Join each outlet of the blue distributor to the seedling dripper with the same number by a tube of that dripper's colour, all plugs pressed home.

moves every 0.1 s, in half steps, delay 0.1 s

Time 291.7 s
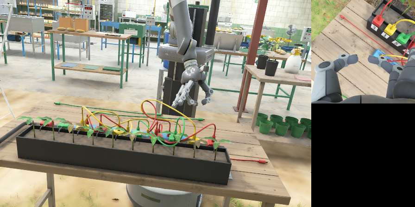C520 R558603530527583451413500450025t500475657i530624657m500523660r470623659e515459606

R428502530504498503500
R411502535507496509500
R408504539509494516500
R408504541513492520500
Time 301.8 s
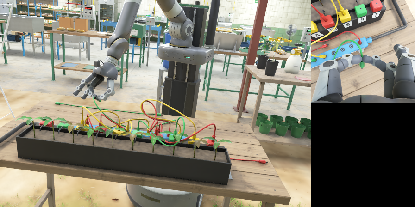C520 R441609538468581450414498552000t500484658i530594676m500507660r470594676e492467611

R505502468468506519500t500509495m500486491
R503506472468504521500
R502508474468502521500
R502510478466502521500
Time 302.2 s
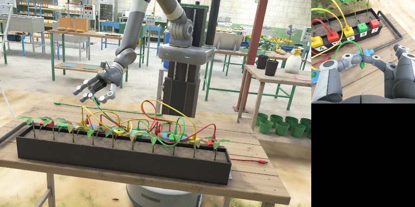C520 R441610531457562434416499554000t500484658i530594676m500507660r470594676e494474602

R502512478466502521500
R503518480468502521500
R503524480468500521500e463588469
R502534478468500519500
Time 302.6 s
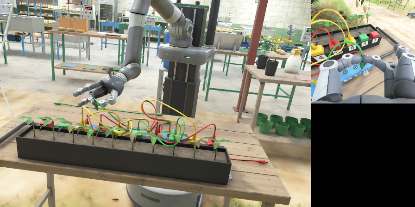C520 R441612526448537423417500556000t500485658i530594676m500507660r470594676e487489596

R501546480471500517500
R501552484480500513500
R500548490
R501530496t500508496m500488493
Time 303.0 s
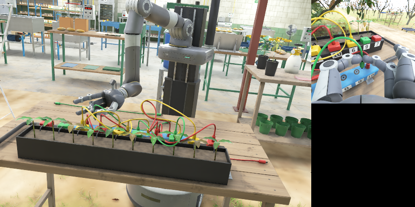C520 R441622522446521419417500556000t500485658i530594676m500507660r470594676e480509592

R500512500t500505497i500499500m500492495
Rt500504498m500493496
hold
Ri500501500
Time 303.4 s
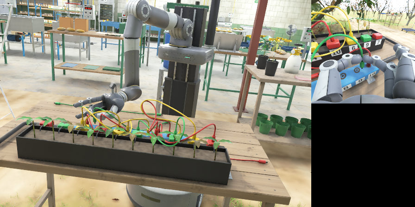C520 R441624522446521419417500556000t500484658i530593676m500508661r470594676e479511592

hold
R502500498
R513502494
R524504490
R520506491
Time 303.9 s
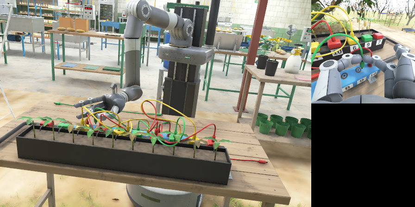C520 R444624521446521419417500556000t500484658i530595676m500508661r470594676e480512591

R511508496
R501508496
R497510495
R497510495e505512493
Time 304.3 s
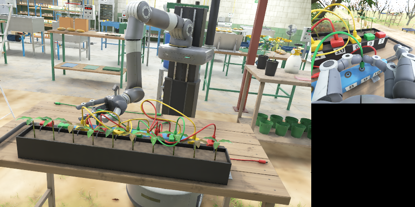C520 R445626520446521419417500556000t500484658i530595676m500508661r470594676e480514591

R497510495
R499508496
R500508500
R501508504t500505497
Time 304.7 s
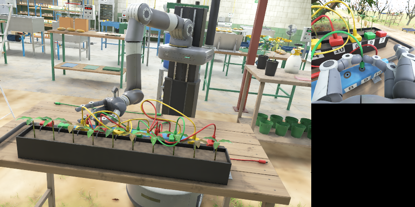C520 R445628519446521419417500555000t500484658i530595676m500508661r470594676e481515590

R503510509t500506497m500490495
R502510511t500507496m500489494
R502512513t500508496m500488493
Rt500509495m500487492
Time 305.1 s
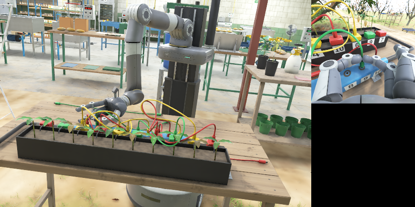C520 R445628521446521419417500555000t500484659i530595676m500508661r470594676e480516590

Rm500485491
Rt500510494
hold
R503510507
R505518509
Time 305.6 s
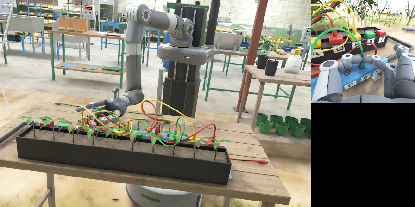C520 R445628521446520418417500555000t500484659i530595676m500507660r470594676e480516590

R506528513
R507536515
R507540515
R507540515
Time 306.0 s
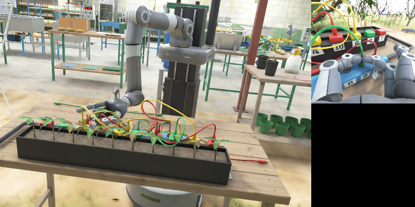C520 R445630521446519418417500555000t500484659i530595676m500507660r470594676e479519590

R507542515
R506542515
R504540513
R502528511
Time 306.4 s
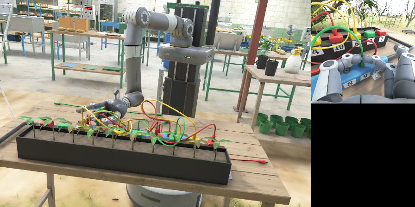C520 R445630521446518418416500555000t500484659i530595676m500507660r470594676e479520590

R503514509
R501506506
R501500504
hold
